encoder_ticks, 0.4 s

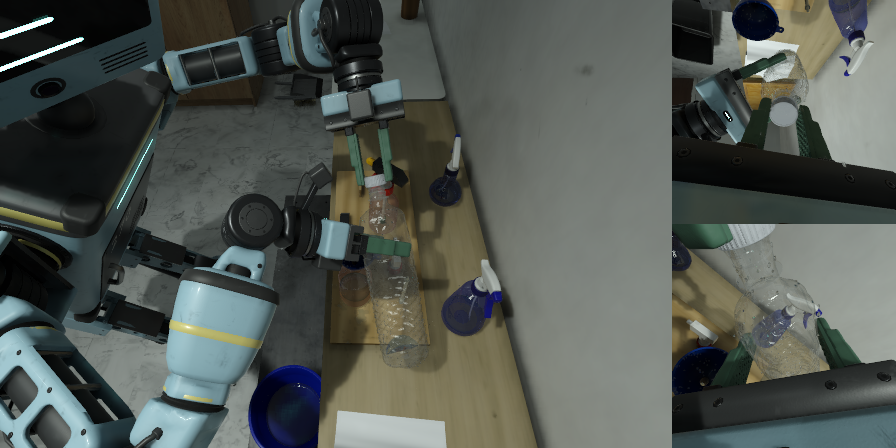R joints 115 42 -71 121 -147 79 18, 619 -139 266, 89 14 -44, 43 -59 68, 68. L joints 127 12 -62 74 -84 76 149, 597 -66 344, 17 -68 -71, 98 1 22, 30. Torso joints 322. Base. Camera 571 -426 720, -6 58 -81, 100 3 -5
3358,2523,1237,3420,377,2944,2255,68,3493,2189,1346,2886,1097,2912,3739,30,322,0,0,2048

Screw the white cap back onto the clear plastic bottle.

3358,2523,1237,3421,376,2944,2255,64,3492,2185,1344,2884,1095,2909,3740,0,322,0,0,2048
